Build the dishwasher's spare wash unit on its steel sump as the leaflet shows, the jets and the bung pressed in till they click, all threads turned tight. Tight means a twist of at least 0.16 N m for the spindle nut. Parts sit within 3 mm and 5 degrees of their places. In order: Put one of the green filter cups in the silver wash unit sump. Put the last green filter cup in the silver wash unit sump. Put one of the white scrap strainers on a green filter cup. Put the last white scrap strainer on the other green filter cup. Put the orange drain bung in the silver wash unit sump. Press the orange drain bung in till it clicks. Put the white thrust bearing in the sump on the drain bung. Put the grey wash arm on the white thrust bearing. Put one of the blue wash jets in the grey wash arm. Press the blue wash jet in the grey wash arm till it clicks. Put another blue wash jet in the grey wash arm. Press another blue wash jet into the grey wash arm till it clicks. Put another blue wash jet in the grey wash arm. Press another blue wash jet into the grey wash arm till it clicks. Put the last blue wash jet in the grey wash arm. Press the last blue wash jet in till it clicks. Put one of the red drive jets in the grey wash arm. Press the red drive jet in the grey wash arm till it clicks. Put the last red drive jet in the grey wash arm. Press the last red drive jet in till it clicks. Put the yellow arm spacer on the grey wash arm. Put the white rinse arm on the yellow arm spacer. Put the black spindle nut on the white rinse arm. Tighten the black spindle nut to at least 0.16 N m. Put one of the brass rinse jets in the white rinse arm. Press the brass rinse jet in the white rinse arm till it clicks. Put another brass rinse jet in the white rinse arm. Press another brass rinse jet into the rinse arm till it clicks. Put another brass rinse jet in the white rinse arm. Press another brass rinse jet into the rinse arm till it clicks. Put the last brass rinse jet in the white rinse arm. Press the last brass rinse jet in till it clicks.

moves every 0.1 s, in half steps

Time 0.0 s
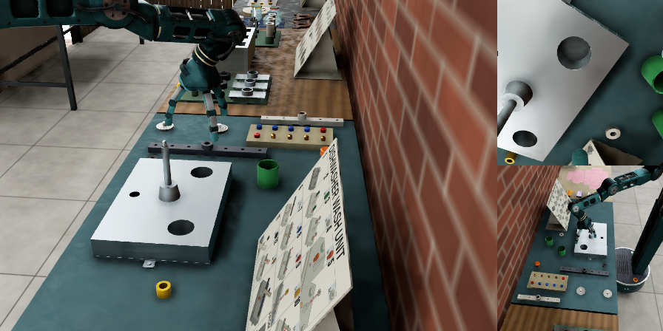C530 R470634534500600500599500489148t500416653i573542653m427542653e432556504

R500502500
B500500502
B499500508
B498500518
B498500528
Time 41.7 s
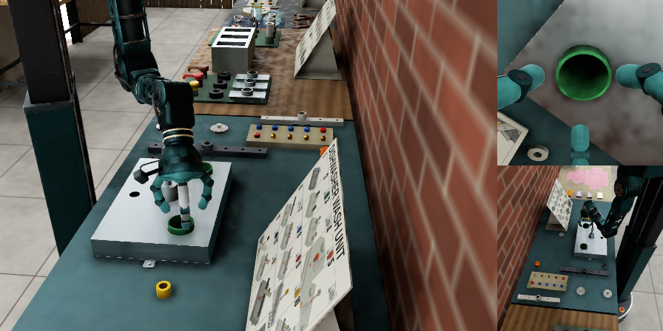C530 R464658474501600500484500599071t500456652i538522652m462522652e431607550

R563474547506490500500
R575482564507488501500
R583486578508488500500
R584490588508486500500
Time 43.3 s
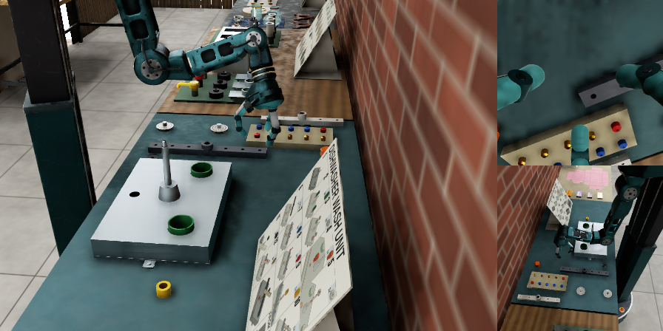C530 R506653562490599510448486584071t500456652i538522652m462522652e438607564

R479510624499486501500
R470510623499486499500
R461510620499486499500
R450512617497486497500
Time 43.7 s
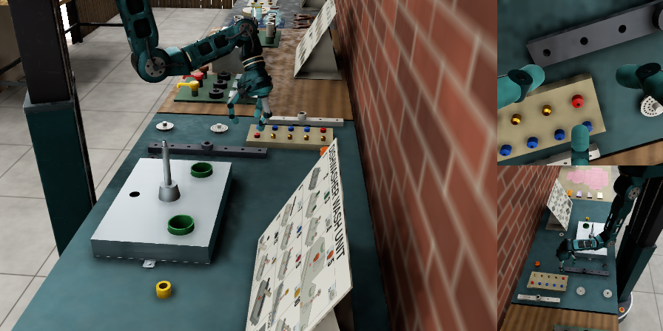C530 R499655587490599507439489579071t500456652i538522652m462522652e436607569

R443514613496486496500
R434514607497484494500
R429516599496484493500
R427516586496486493500
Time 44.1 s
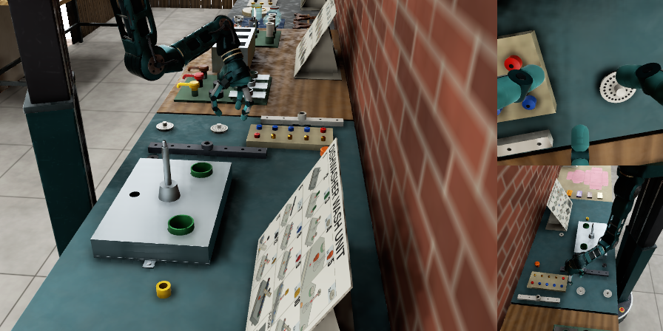C530 R488658607494600502431494573071t500456652i538522652m462522652e432607572

R435516567497488491500
R446514551499488493500
R457512534500492494500
R474508520501494499500
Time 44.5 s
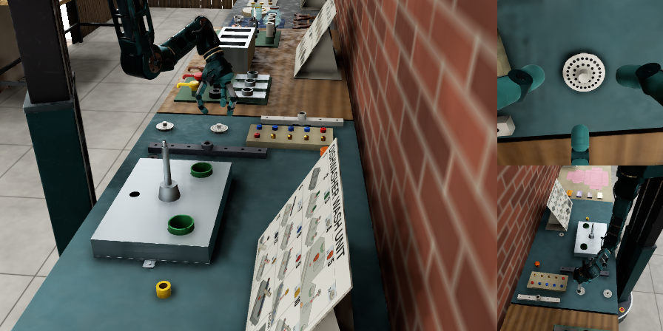C530 R475660619501600500426501567071t500456652i538522652m462522652e429608574

R489506508
hold
R500502500500500500500
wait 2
Rt500505500i496498500m504498500
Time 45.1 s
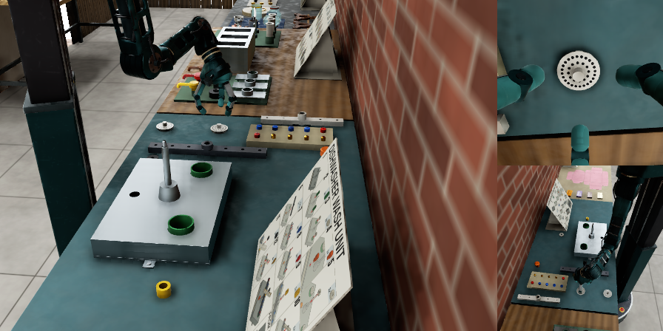C530 R474660619500600500425500566071t500456652i538522652m462522652e429608574

Rt500511500i491495500m509495500
Rt500512500i490494500m510494500
Rt500512500i490494500m510494500
Rt500501500i496498500m504498500
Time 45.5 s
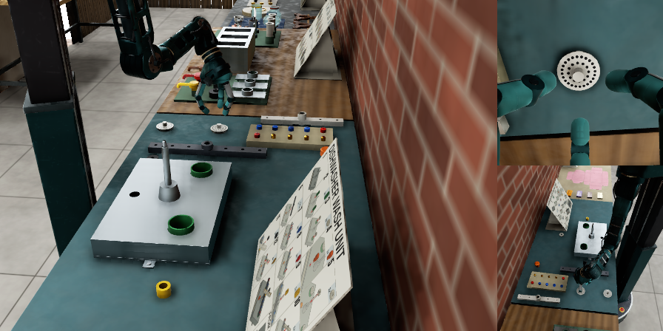C530 R474660619500600500425500566048t500469652i528516652m471517652e429608573

Rt500504499i495497499m506497499
Rt500502500i499499500m501499500
Rt500505500i496498500m504498500
Rt500501500i499500500m501500500
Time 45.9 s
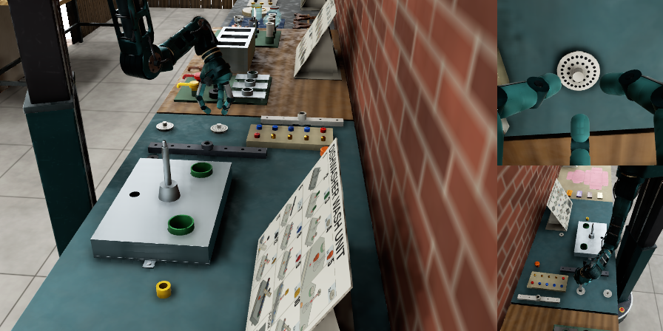C530 R474660619500600500425500566040t500472652i525514652m475514652e429608573

Rt500505499i493496498m507496498
Rt500501500i499500500m501499500
Rt500502499i498499499m503498499
Rt500506498i492496497m508496497
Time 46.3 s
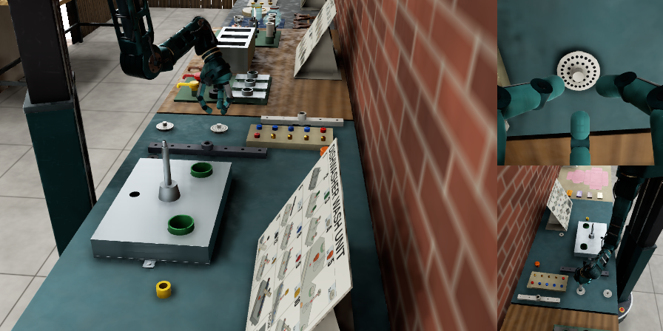C530 R474660619500600500425500566033t500475652i521512651m479512652e429608573

Rt500500501i500500501m500500501
R501510501t500504499i496497499m505497499
R504528504t500496501i504502502m495503502
R504544507t500497501
